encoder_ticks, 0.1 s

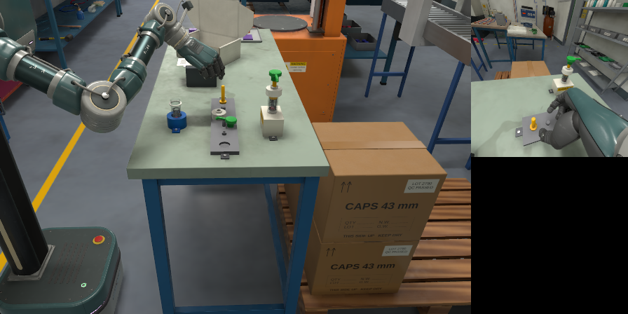R joints 59 10 -59 97 16 -97 102, 614 90 121, 26 39 -88, 82 -57 -1, 21, tips 15 22 124, 15 72 125, 6 43 74, -10 40 66, -22 39 60. Torso joints 676. Base. Camera 619 -1002 554, 5 83 -56, 100 -5 2
2720,2163,1381,3149,2234,943,3214,21,15,22,124,15,72,125,6,43,74,-10,40,66,-22,39,60,676,0,0,2048

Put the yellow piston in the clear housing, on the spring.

2733,2122,1373,3066,2220,990,3204,21,15,22,124,15,71,125,6,43,74,-10,40,66,-21,39,60,676,0,0,2048
